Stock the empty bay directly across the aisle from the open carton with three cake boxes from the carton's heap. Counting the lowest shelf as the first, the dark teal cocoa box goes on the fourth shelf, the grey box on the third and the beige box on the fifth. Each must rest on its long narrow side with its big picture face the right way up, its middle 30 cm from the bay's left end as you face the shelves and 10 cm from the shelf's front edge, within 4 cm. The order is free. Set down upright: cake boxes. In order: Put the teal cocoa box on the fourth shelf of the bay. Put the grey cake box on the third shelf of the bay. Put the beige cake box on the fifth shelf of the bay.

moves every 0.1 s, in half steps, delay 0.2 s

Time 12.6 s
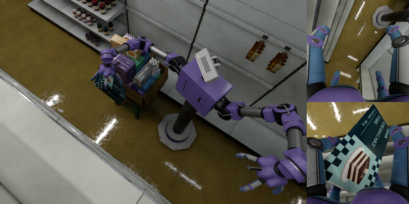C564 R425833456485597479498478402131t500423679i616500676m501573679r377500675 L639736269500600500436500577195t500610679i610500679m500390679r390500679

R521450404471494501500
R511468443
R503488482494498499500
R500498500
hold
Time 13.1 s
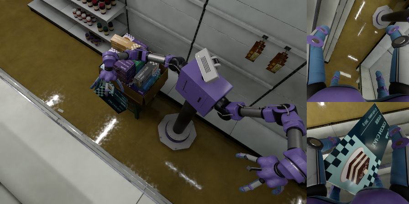C564 R431823432486589458503458409131t500422679i616500677m500573679r376500674 L639736269500600500436500577195t500610679i610500679m500390679r390500679

hold
hold
hold
R500500502
R498500502
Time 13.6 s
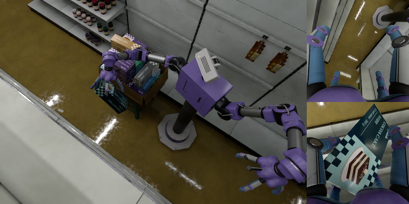C564 R430823432486589457503457410131t500422679i616500677m500573679r376500674 L639736269500600500436500577195t500610679i610500679m500390679r390500679

hold
hold
hold
R506478471490498500500
R512458437482496500500
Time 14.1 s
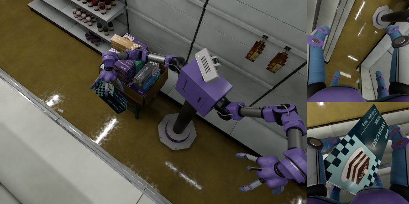C564 R430823432486589457503457410131t500422679i616500677m500573679r376500674 L639736269500600500436500577195t500610679i610500679m500390679r390500679

R517446414476494499500
R514446405474494497500
R513446401473494495500
R513448392471492494500
R514452389471492494500
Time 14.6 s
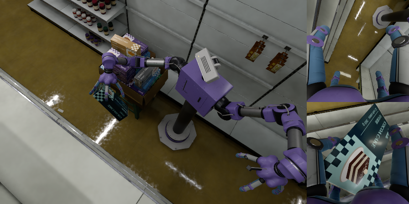C564 R433812413489580441506442419131t500422679i616500677m500573679r376500674 L639736269500600500436500577195t500610679i610500679m500390679r390500679

R514458387473494495500
R514466385474496495500
R517474383473496495500
R517484381473500495500
R517492381472504497500
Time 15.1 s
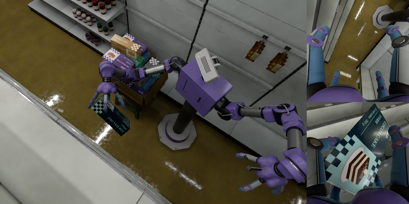C564 R438800381497564424508424436131t500422679i616500677m500573679r376500674 L639736269500600500436500577195t500610679i610500679m500390679r390500679

R519506380470510498500
R519520383465516499500
R518534398461520501500
R517542416457522500500
R513546443457522502500
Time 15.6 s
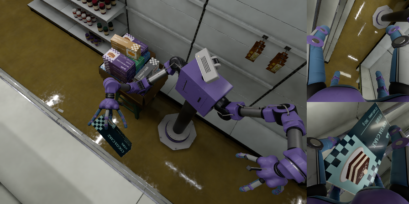C564 R442801348492542410502410457131t500422679i616500677m500573679r376500674 L639736269500600500436500577195t500610679i610500679m500390679r390500679

R509546465461522503500
R507546483467520502500
R505544495471518502500
R504538503475514503500
R503532507479512502500
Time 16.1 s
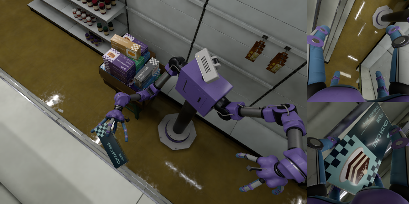C564 R444811336475514404499401486131t500422679i616500677m501573679r376500674 L639736269500600500436500577195t500610679i610500679m500390679r390500679

R501518504488508500500
hold
R500498500
hold
hold
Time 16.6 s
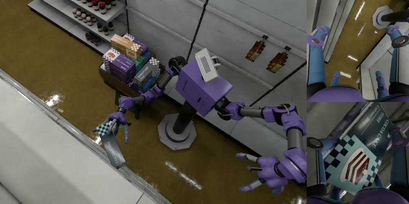C564 R444817337466501406500400499131t500422679i616500677m501573679r376500674 L639736269500600500436500577195t500610679i610500679m500390679r390500679

hold
R502498498
hold
hold
R500498500496500501500
